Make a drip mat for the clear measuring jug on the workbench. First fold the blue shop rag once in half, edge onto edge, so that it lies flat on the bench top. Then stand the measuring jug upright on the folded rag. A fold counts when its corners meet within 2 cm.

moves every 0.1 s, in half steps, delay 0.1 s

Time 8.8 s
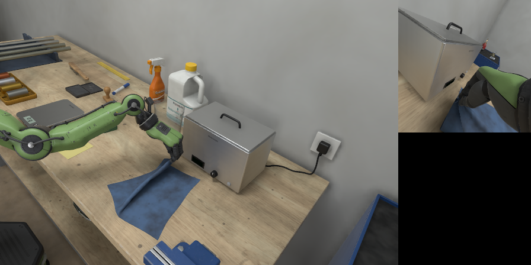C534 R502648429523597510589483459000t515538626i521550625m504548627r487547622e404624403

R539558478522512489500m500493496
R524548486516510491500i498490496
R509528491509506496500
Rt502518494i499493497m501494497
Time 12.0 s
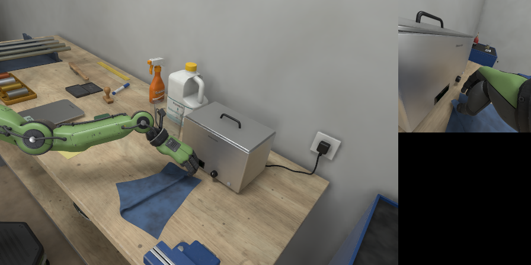C534 R512652424531592522583484446028t515525625i521569626m504568625r487569621e406620403

R497446501e500452500
R497444501e500452500
R500448500e500452500
R500454500e500454500
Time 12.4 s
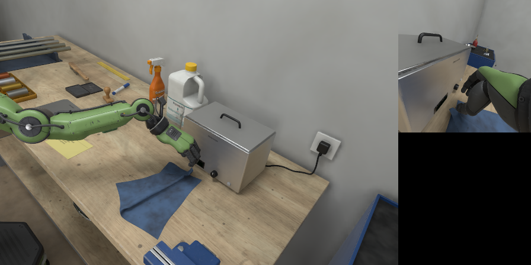C534 R512641424531593521583484446028t515525625i521569626m504568625r487569621e406610403

R500452500e500454500
R500454500e500454500
R500458500e500456500
R500472500e497462501
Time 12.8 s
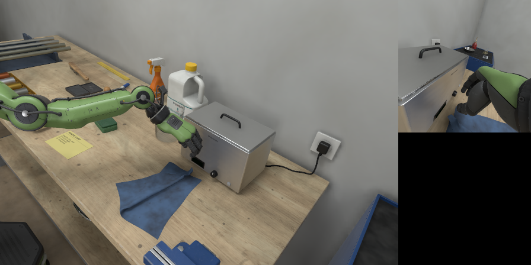C534 R512631424531592521583484446028t515525625i521569626m504568625r487569621e406600403

hold
hold
hold
hold
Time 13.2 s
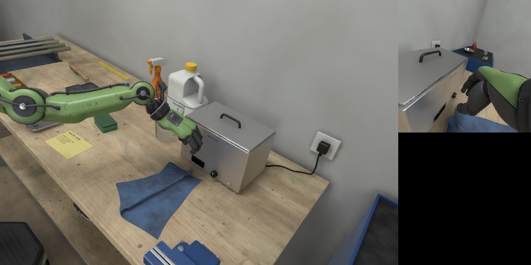C534 R512629424531592522583485446028t515525625i521569626m504568625r487569621e406596404

hold
R486472497495502504500
R471454491489504508500
R444466481483506516500
